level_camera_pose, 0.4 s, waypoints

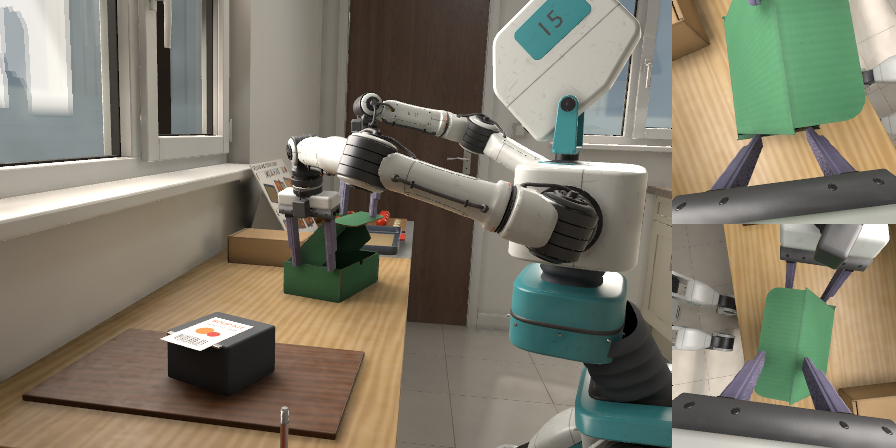R 60 194 1384, -7 98 -19, -90 3 44, 66. L -40 295 1260, 9 98 20, 90 0 -44, 76. Base. Camera 1163, 1 16 99, 100 -3 0
R515548596493598481410503544066 L490574565509598520590500456076 B500500500

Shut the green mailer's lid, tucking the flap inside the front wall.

R515555596475596489412482544066 L490576565509598519590500456076
